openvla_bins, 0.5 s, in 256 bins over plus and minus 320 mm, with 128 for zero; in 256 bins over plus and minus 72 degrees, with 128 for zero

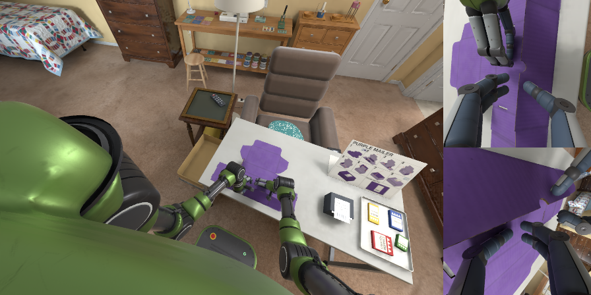R 229 226 1004, -57 3 82, -70 -54 -47, 12, tips 0 -15 145, 12 14 147, -12 14 147. L 154 225 960, 51 21 83, -36 93 -1, 23, tips 0 19 145, 12 -21 147, -12 -21 146. Base. Camera 1713, 0 -54 -84

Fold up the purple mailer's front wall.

128 128 128 128 128 128 83 128 128 128 128 128 128 128 128 128 128 128 129 129 128 127 44 128 129 128 128 128 128 128 128 128 128 128 128
